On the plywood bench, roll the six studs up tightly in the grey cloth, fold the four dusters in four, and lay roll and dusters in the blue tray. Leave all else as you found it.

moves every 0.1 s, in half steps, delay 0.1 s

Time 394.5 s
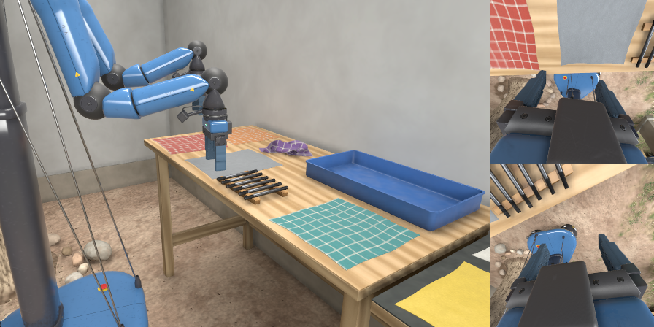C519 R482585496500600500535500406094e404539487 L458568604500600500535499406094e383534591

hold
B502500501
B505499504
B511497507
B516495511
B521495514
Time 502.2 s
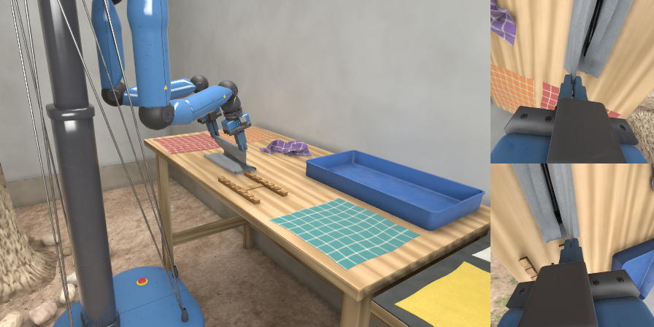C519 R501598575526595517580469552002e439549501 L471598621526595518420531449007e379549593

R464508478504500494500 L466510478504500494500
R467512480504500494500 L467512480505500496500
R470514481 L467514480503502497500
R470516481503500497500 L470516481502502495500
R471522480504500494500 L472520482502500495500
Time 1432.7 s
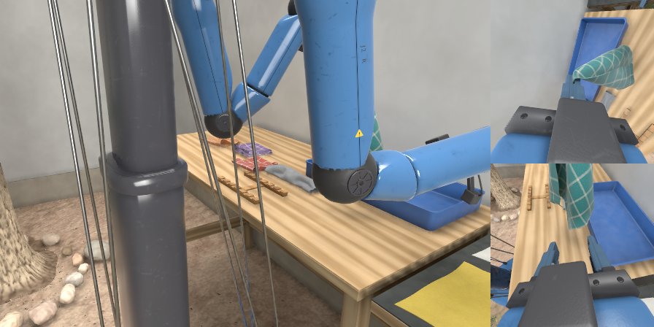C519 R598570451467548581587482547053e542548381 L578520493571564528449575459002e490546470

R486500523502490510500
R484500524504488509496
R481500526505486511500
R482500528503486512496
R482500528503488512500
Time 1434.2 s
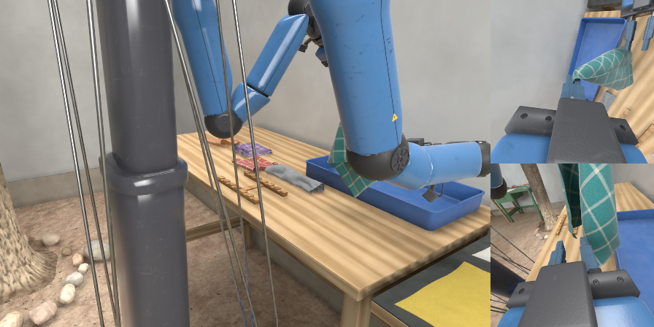C519 R585570471430522568569499572030e558543393 L578519493571564528449575459002e490546470

R493500510502496505500
R495500504
hold
hold
hold
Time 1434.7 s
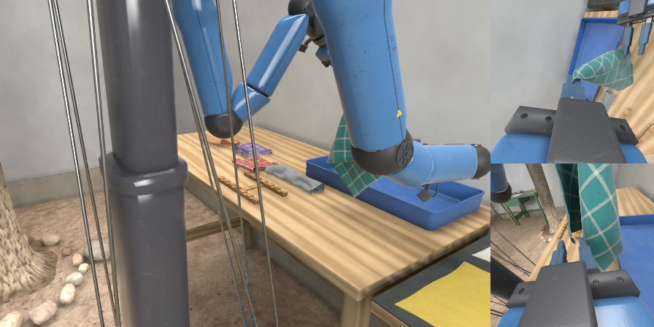C519 R584571474427517566567500574026e560541395 L578520493571564528449575459002e490546470

hold
hold
hold
hold
hold
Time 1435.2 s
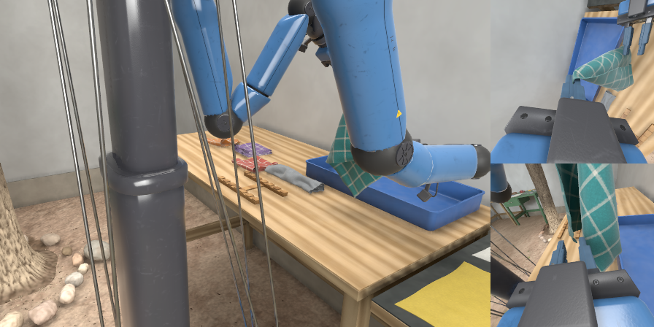C519 R584571474427517566567500574026e560541395 L578520493571564528449575459002e490546470

hold
hold
R493500505
R488502512
R482504514
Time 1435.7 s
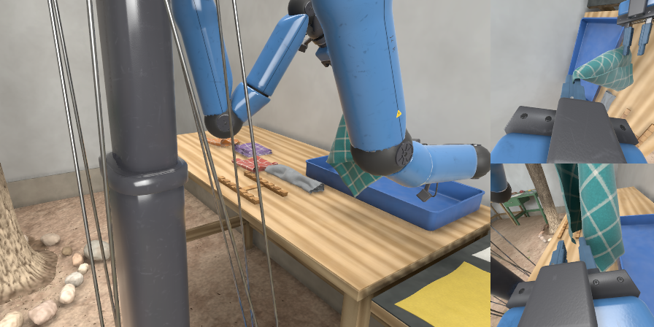C519 R583571474427517566567500574026e560542395 L578520493571564528449575459002e490546470

R481506517
R478506519
R478504519
R478504519
R478504519
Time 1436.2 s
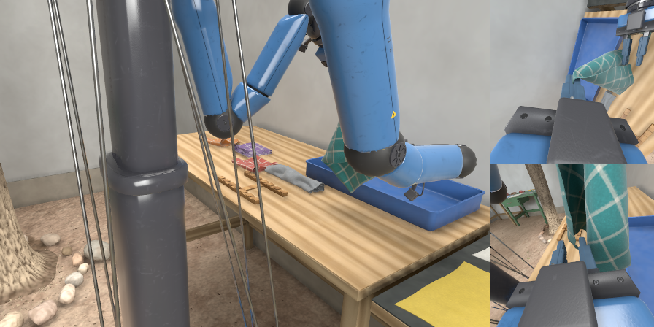C519 R578572479427517566567500574026e557542396 L578520493571564528449575459002e490546470

R481504517
R484504514
R489504509
R492502506
hold
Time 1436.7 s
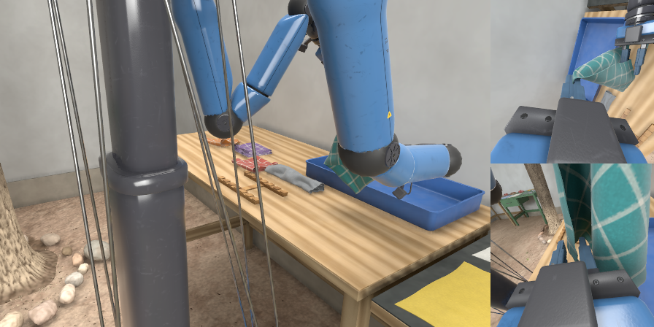C519 R573573483427517566567500574026e555543397 L578520493571564528449575459002e490546470

hold
R500500500500500500490
hold
hold
hold
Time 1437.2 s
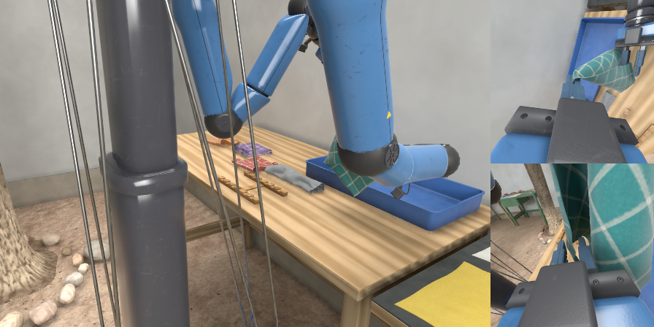C519 R572573484427517566567500574017e555543397 L578520493571564528449575459002e490546470

R500498500500500500492
hold
R500500500500500500503
hold
hold
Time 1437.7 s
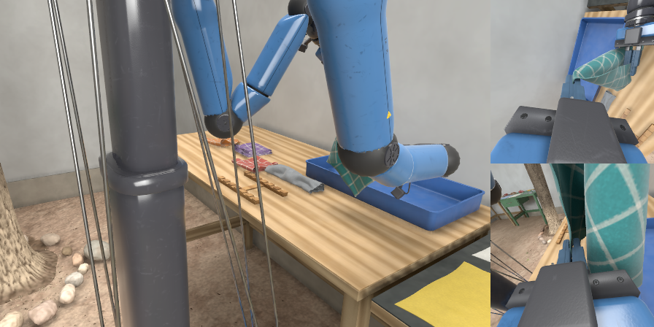C519 R572573484427517566567500574007e555543397 L578520493571564528449575459002e490546470

R500498500500500500497
R499498498500500500497
R499500498500500500495
hold
hold
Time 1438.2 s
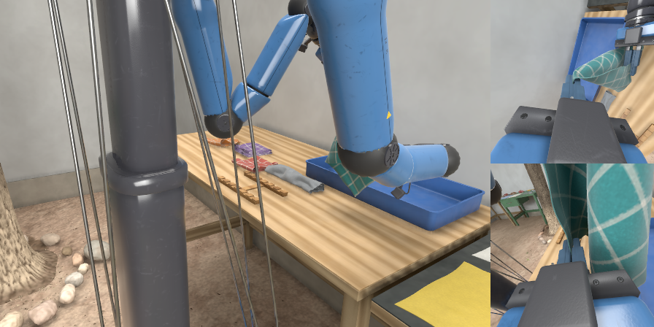C519 R572573484427517566567500574006e555543397 L578520493571564528449575459002e490546470

hold
hold
hold
hold
hold
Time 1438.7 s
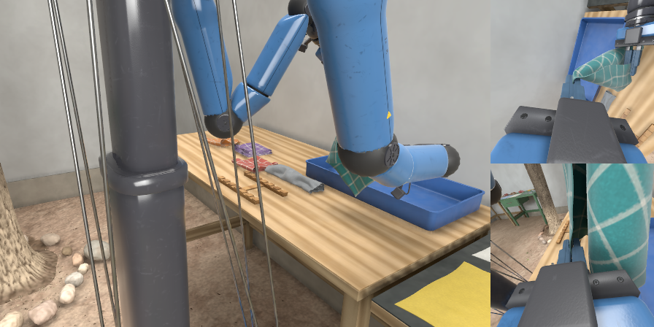C519 R572573484427517566567500574006e555543397 L578520493571564528449575459002e490546470

hold
hold
hold
hold
hold
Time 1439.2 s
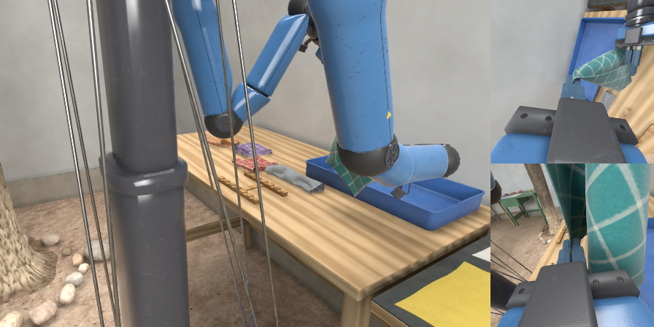C519 R572573484427517566567500574006e555543397 L578520493571564528449575459002e490546470

hold
hold
hold
hold
hold
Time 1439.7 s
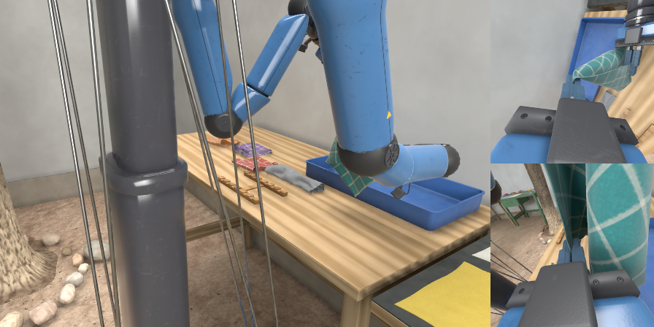C519 R572573484427517566567500574006e555543397 L578520493571564528449575459002e490546470

hold
hold
hold
hold
hold
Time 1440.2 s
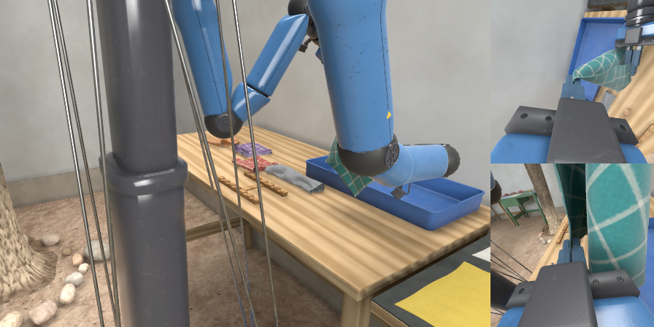C519 R572573484427517566567500574006e555543397 L578520493571564528449575459002e490546470

hold
hold
hold
hold
hold
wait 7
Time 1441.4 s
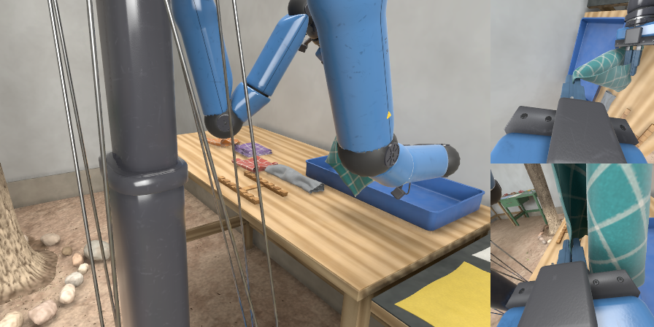C519 R572573484427517566567500574006e555543397 L578520493571564528449575459002e490546470

hold
hold
hold
hold
hold
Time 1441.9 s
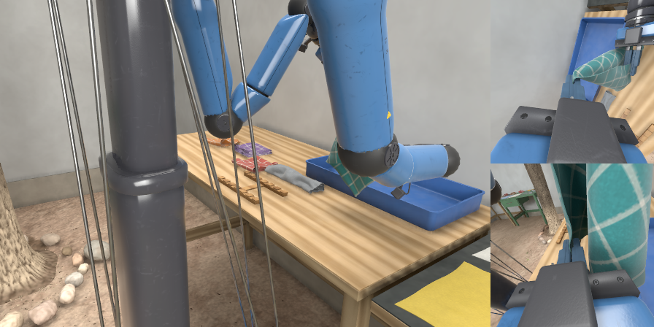C519 R572573484427517566567500574006e555543397 L578520493571564528449575459002e490546470

hold
hold
hold
hold
hold
hold
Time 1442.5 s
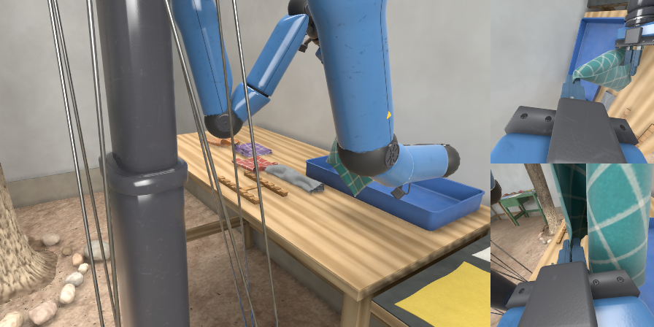C519 R572573484427517566567500574006e555543397 L578520493571564528449575459002e490546470

hold
hold
hold
hold
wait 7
R504492498500502496500
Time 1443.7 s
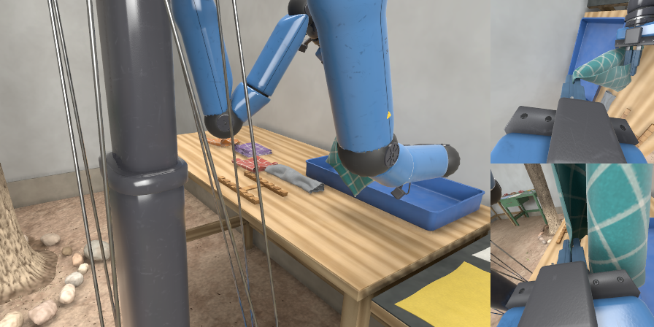C519 R572573484427517566567500574006e555543397 L578520493571564528449575459002e490546470

R508486494501504493500 L498500501
R511482491500506491500 L496502502500498500500
R515478489499506487500 L496502502
R517476488500508485500 L496502502501496502500
R519474488502508484500 L495502504499496503500
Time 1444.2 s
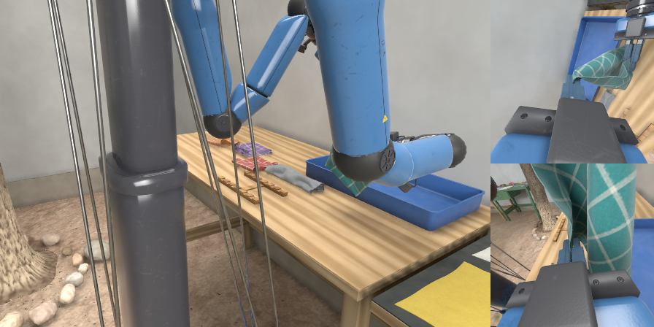C519 R576569481432524569570494571006e553544394 L578520494571564529449575458002e489547470

R520472487502508484500 L495504504499496503500
R520470487499508483500 L495504504501496502500
R522468486500510480500 L495504502501496502500
R521468484500510480500 L493506505498494501500
R522468486500510480500 L493506505498494501500
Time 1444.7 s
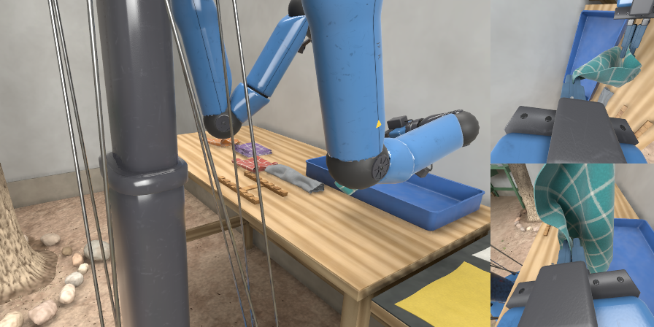C519 R581561478443535575574481565006e549546390 L576521495568566532449574456002e489547470

R523470488499510478500 L493506505501494502500
R523472488499508478500 L493506505501494502500
R521472489499508478500 L493506505499494503500
R520474491499508478500 L493506505499494503500
R520476491498508481500 L492506506499494503500
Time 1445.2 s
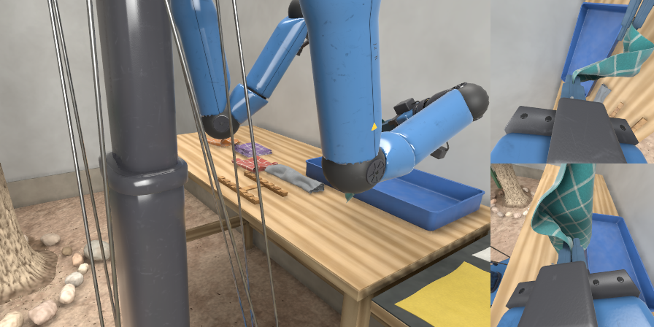C519 R588553474458545579574467558006e547546387 L575523496565568535450572452002e488547470

R518480492498508481500 L491508504499494503500
R515484495498508481500 L492508506501494502500
R513490499497506484500 L492508506501494502500
R512494501495504485500 L491508504499492503500
R512496503495504485500 L491508504499492503500
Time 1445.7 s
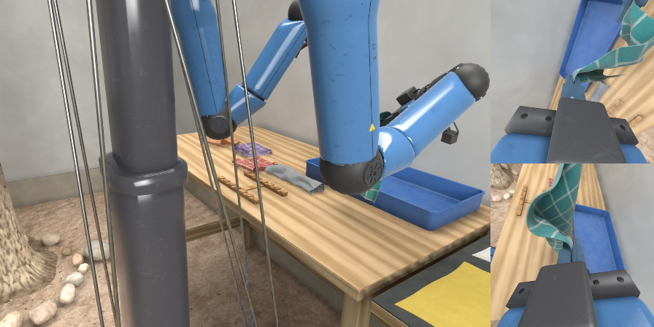C519 R592549473472553580571456554006e545547387 L572525498561569539452571449002e487547470

R511498504495504485500 L489510505499494503500
R508498503495504485500 L487512506499492503500
R506500504494502485500 L485512505497490503500
R509500505493502484500 L482514504498490505500
R510498507492502482500 L480516504498490505500
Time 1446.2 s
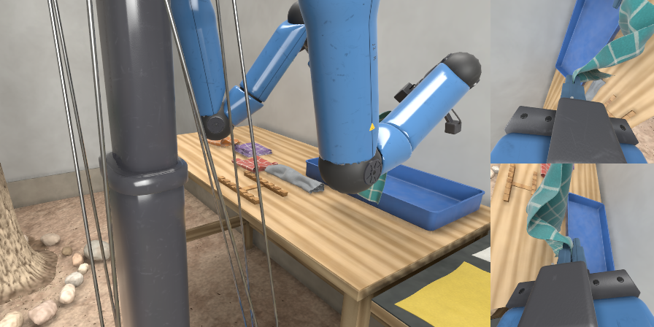C519 R595548474482560578566449555006e545547387 L569528499556571542454569444002e485547469

R510498507492502482500 L480518504498490505500
R511498504492500482500 L480518504498488505500
R511498504492500482500 L477518503498488505500
R511500504491500480500 L477520502498488505500
R509500505491500480500 L475520502498486505500
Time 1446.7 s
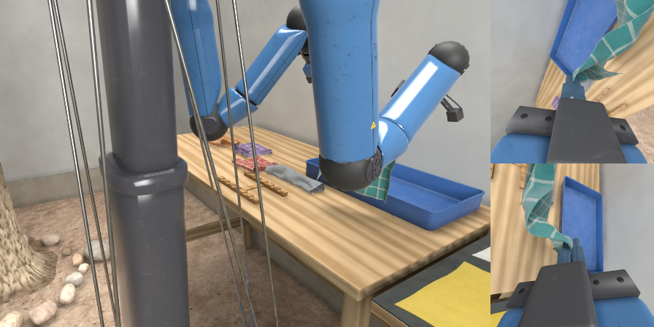C519 R598548475495569572557442559006e546546389 L563534500547575546457565438002e481548469

R507498506490500482500 L475520502496486506500
R509498505490500482500 L475520502499488507500
R509500505490498482500 L475520502499488507500
R509500505490498482500 L475520502498486505500
R509500505491498484500 L477520503498488505500
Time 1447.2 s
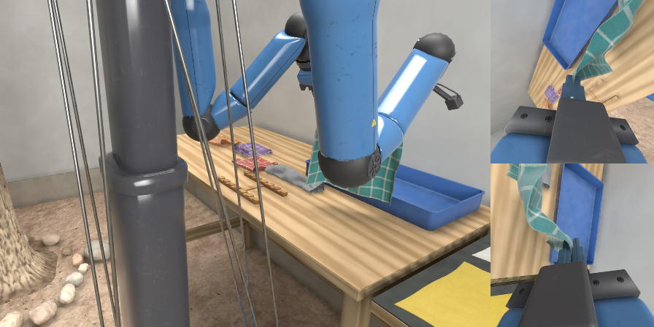C519 R600548477507575566545439565006e546546392 L556540501537579550461562431002e477548468

R507498506491498484500 L477518502500488504500
R506498504489498485500 L478518501500488504500
R506498504490498487500 L480516500500490504500
R506500504493498488500 L481516502500490504500
R505500502493498490500 L481514502500492504500
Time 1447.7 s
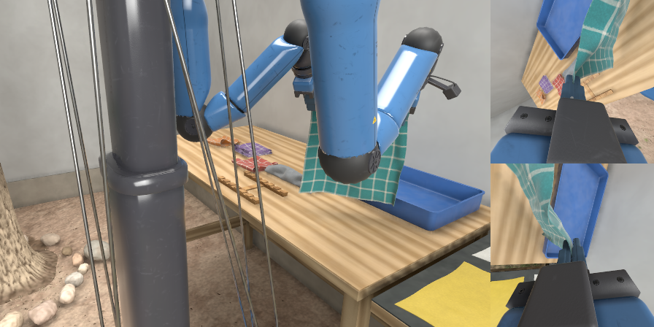C519 R602548478517579559536439571006e547545394 L550545501528580553466560427002e473548468

R505500502492498492500 L483512501499492503500
R503500503492498492500 L487510501499492503500
R503500501495500493500 L489510500499494503500
R501500502498500496500
R500498500
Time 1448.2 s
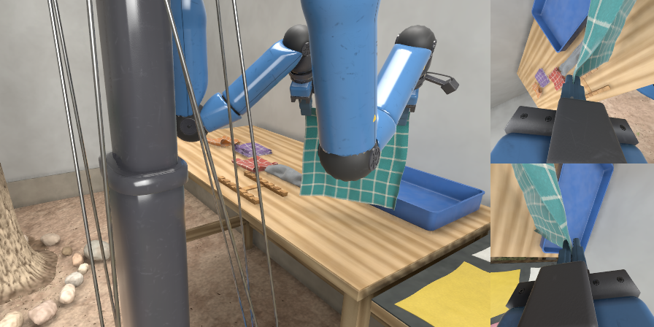C519 R604548479522581554531441575006e547545396 L547548502522581554470558425002e470548468

hold
hold
R500500500
hold
hold
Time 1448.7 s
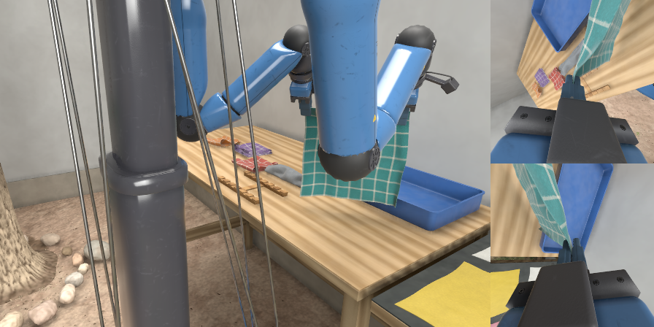C519 R604548479522581555530441575006e547545396 L547548502522581554470558425002e470548468

hold
hold
hold
hold
hold
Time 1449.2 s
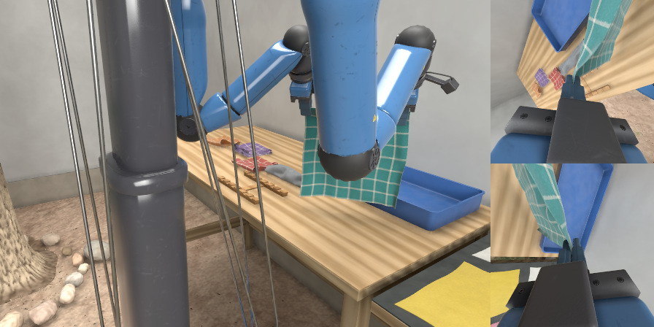C519 R604548479522581555530441575006e547545396 L547548502522581554470558425002e470548468

hold
hold
hold
hold
hold
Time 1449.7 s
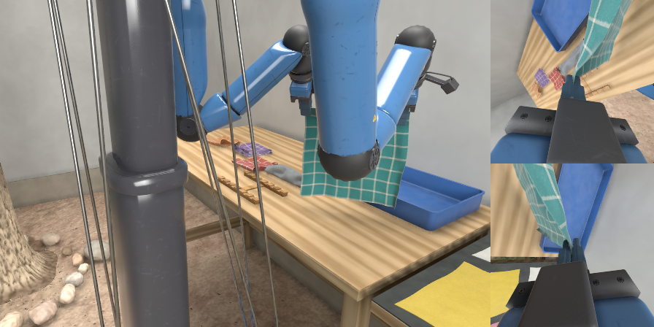C519 R604548479522581555530441575006e547545396 L547548502522581554470558425002e470548468

hold
hold
hold
hold
hold
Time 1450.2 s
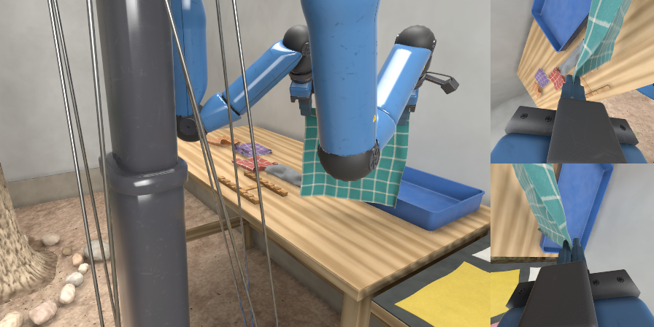C519 R604548479522581555530441575006e547545396 L547548502522581554470558425002e470548468

hold
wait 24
R499506498 L499506498
R498512496 L498512496
R497516493 L497516493
R496520491 L496520491
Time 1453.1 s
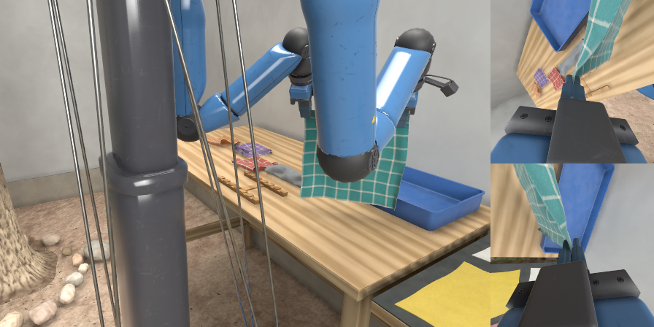C519 R603549478522581555530441575006e546545396 L547549501522581554470558425002e469548468

R495520489 L495520489
R494518487 L494518487
R494514485 L494514485
R492512482498500501500 L492512482
R491508475 L490510478
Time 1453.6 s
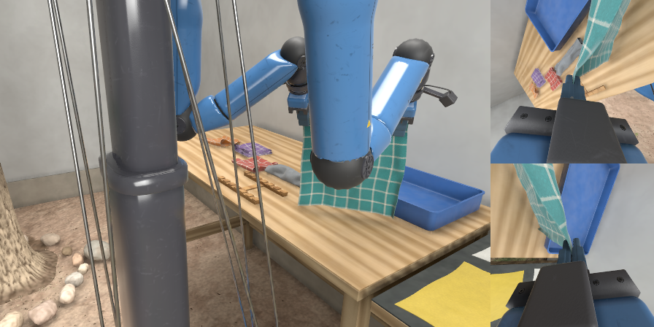C519 R602555475522581555531441575006e543546391 L545554498522581554470558425002e464548468

R490508472 L491508474498500501500
R488510473498500501500 L488508473
R488512473 L488510473498500501500
R489512474498500501500 L488514473496500502500
R489516474496500502500 L489516474496500502500
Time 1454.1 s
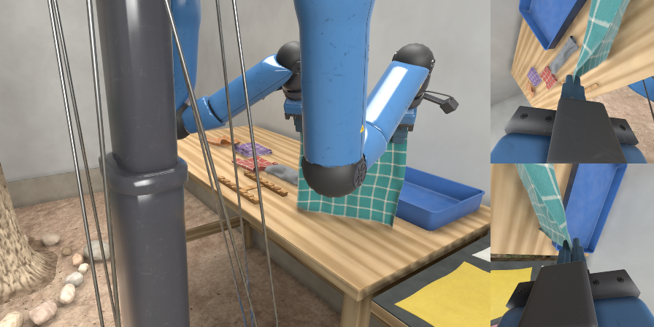C519 R599558467521582553531443576006e538548386 L542558490522582553469557424002e460547470

R491518474495500502500 L490518476496500502500
R491520474495500502500 L491522474495500502500
R489522474494500501500 L490524472493500503500
R488526473492500501500 L490524472492500501500
R488528473493500503500 L488526473490500502500
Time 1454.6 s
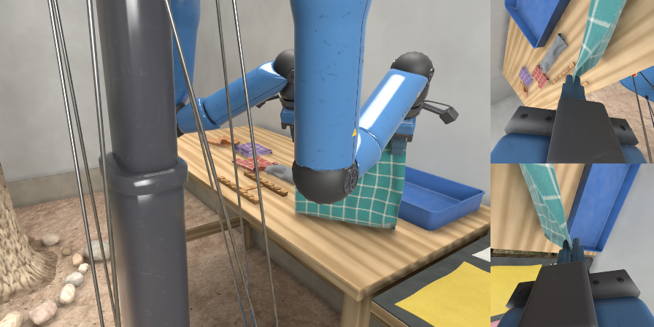C519 R596563460520585549532447579006e534548381 L539564483520585549468553421002e457547471

R487528471491500504500 L488528473491500504500
R490528472491500504500 L488530473491500504500
R490530472491500504500 L488530473491500504500
R488532473491500504500 L490530472491500504500
R489530474491500504500 L491530474491500504500
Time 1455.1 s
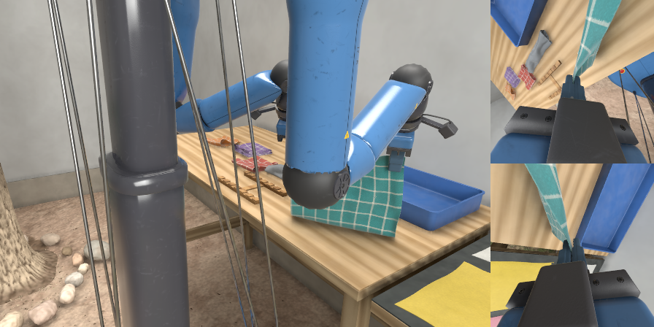C519 R593572452517589542534455583006e530548376 L536572475517589542467545417002e455546473

R489528474489500505500 L489528474489500505500
R490528476489500505500 L489528474488500503500
R492528477490500502500 L490528478490500502500
R492528477490500502500 L491528480491500504500
R491526480493500503500 L493526479491500504500
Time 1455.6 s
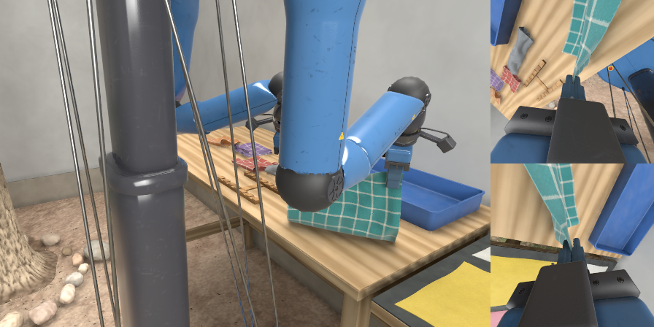C519 R590580446514593533535464586006e527548374 L533580469514593534466537414002e453546475

R492524482493500503500 L494524481491500504500
R493522484493500503500 L493522484493500503500
R494518485493500503500 L494520485495500502500
R495516489495500502500 L494516487494502501500
R496514491495500502500 L496512491495502502500
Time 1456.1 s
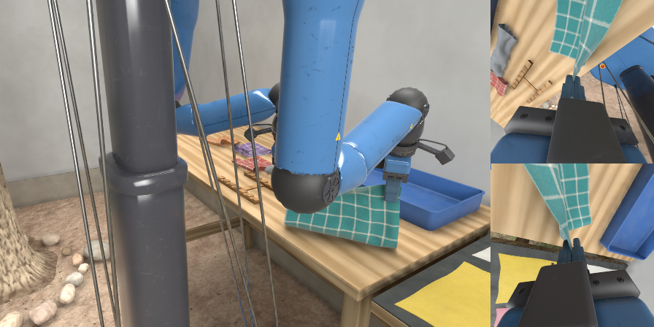C519 R588586441511596527536471589006e525548372 L531586464511596527464530411002e452546476

L498508496496500502500
R499502498
hold
hold
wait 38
R502502504 L502502504
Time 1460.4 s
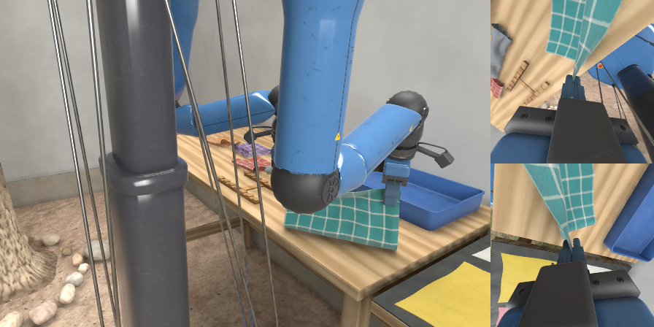C519 R588588440510596525536473589006e525548372 L531588463510596525464527411002e451546476

R504506509 L504506509
R507508512 L506510515
R509510516 L508512518
R508514518 L509514520500502500500
R508516518500502500500 L509514520
